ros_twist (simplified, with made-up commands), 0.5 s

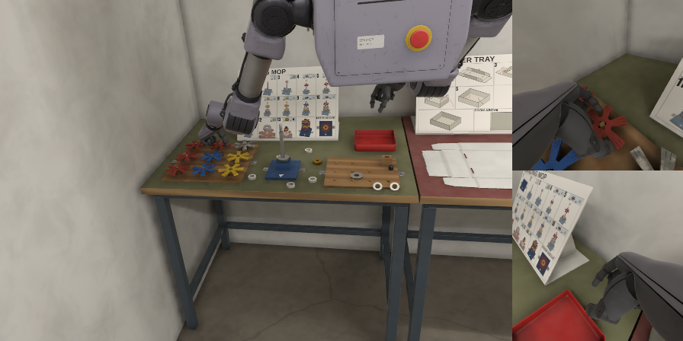R 648 -99 904, -15 33 -93, 94 33 -4, 18, tips 14 24 124, 23 70 125, 5 43 74, -11 40 66, -27 38 59. L 569 530 819, 34 -22 -91, -47 -88 4, 36, tips 15 -11 124, 24 -81 126, 5 -43 74, -11 -40 66, -27 -38 60. Base. Camera -917 151 1494, 87 14 -47, 11 -99 -10

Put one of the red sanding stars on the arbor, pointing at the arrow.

right_twist: {linear: {x: 0.000, y: 0.000, z: 0.000}, angular: {x: 0.00, y: 0.00, z: 0.00}}
right_gripper: {position: 0.018}
right_thumb: {thumb_x: 0.000, thumb_y: 0.000, thumb_z: 0.000}
right_index: {index_x: 0.000, index_y: 0.000, index_z: 0.000}
right_middle: {middle_x: 0.000, middle_y: 0.000, middle_z: 0.000}
right_ring: {ring_x: 0.000, ring_y: 0.000, ring_z: 0.000}
right_little: {little_x: 0.000, little_y: 0.000, little_z: 0.000}
left_twist: {linear: {x: 0.000, y: -0.001, z: -0.014}, angular: {x: 0.00, y: 0.00, z: 0.02}}
left_gripper: {position: 0.036}
left_thumb: {thumb_x: 0.000, thumb_y: -0.002, thumb_z: 0.000}
left_index: {index_x: 0.000, index_y: 0.000, index_z: 0.000}
left_middle: {middle_x: 0.000, middle_y: 0.000, middle_z: 0.000}
left_ring: {ring_x: 0.000, ring_y: 0.000, ring_z: 0.000}
left_little: {little_x: 0.000, little_y: 0.000, little_z: 0.000}
cmd_vel: {linear: {x: 0.000, y: 0.000}, angular: {z: 0.000}}
